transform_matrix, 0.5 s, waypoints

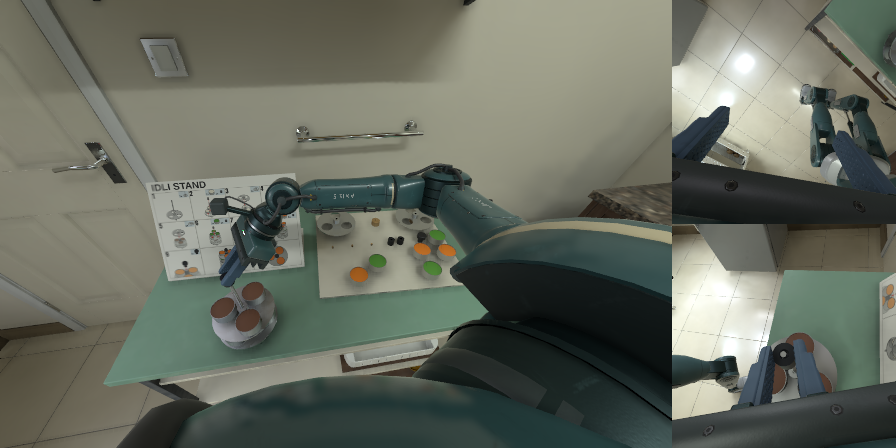R 456 -19 212, 6 70 -71, 100 -9 0, 22. L 277 401 502, 0 0 -100, 0 -100 0, 110. Base. Head -34 41. Camera 99 -47 596, 62 -42 -66, -56 -83 0
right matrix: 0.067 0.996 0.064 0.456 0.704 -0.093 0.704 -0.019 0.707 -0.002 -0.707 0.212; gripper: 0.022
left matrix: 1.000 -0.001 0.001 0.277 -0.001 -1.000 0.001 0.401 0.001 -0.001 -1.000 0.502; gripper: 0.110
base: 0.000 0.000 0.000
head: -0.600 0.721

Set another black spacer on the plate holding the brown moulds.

right matrix: 0.066 0.996 0.066 0.457 0.704 -0.093 0.704 -0.020 0.707 0.000 -0.707 0.127; gripper: 0.000
head: -0.598 0.721
